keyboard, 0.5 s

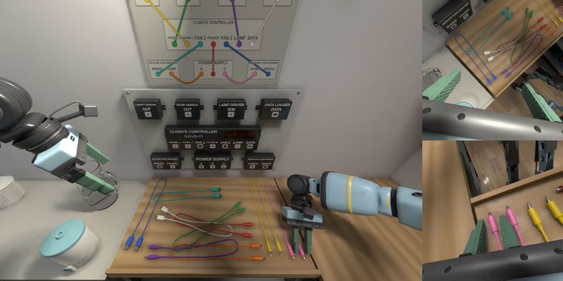R 305 564 194, -10 72 -69, -99 0 14, 26. L -268 263 250, 30 93 21, 58 0 -81, 110. Base. Head 0 34. Camera 580, 0 55 83, 100 0 0

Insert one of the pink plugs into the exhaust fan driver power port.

R> d1 r5 w2 x26
